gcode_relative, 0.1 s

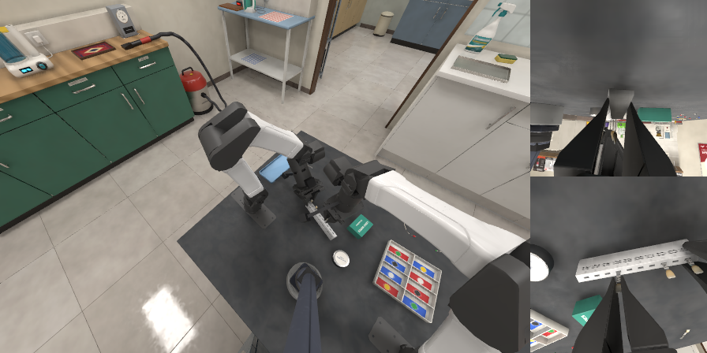R 190 64 60, 14 -4 -99, 27 96 0, 7. L 219 154 23, -13 -73 -68, 95 -27 11, 23. Camera -110 52 634, 39 41 -82, 72 -69 0

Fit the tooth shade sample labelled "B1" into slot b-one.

T1 G91 G1 X0.3 Y0.0 Z-3.0 A0.0 B0.4 C-0.3 S1.9
T2 G91 G1 X0.0 Y0.0 Z0.0 A0.0 B0.0 C0.0 S12.7
